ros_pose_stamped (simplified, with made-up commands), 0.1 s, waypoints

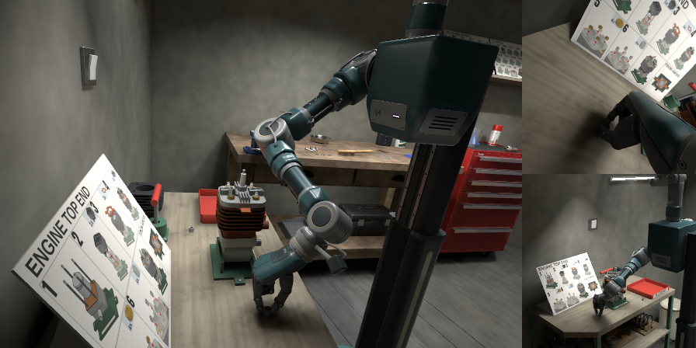R 392 172 816, 0 0 -100, 99 -10 0, 2, tips 16 34 124, 16 57 126, 7 45 62, -10 43 56, -22 42 51. Base. Camera 574 645 1265, -26 -92 -30, -97 23 12
pose: {position: {x: 0.3917, y: 0.1716, z: 0.8161}, orientation: {x: -0.743, y: -0.669, z: 0.002, w: 0.000}}
gripper: {position: 0.0019}
thumb: {thumb_x: 0.0162, thumb_y: 0.0341, thumb_z: 0.1241}
index: {index_x: 0.0158, index_y: 0.0571, index_z: 0.1259}
middle: {middle_x: 0.0067, middle_y: 0.0448, middle_z: 0.0624}
ring: {ring_x: -0.0101, ring_y: 0.0431, ring_z: 0.0559}
little: {little_x: -0.0221, little_y: 0.0421, little_z: 0.0507}
base: {forward: 0.0000, left: 0.0000, turn_left: 0.000}

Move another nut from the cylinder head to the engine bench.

pose: {position: {x: 0.3916, y: 0.1706, z: 0.8165}, orientation: {x: -0.743, y: -0.669, z: -0.001, w: -0.001}}
gripper: {position: 0.0040}
thumb: {thumb_x: 0.0167, thumb_y: 0.0321, thumb_z: 0.1241}
index: {index_x: 0.0159, index_y: 0.0591, index_z: 0.1260}
ring: {ring_x: -0.0102, ring_y: 0.0433, ring_z: 0.0558}
little: {little_x: -0.0215, little_y: 0.0417, little_z: 0.0509}
base: {forward: 0.0001, left: -0.0002, turn_left: 0.000}
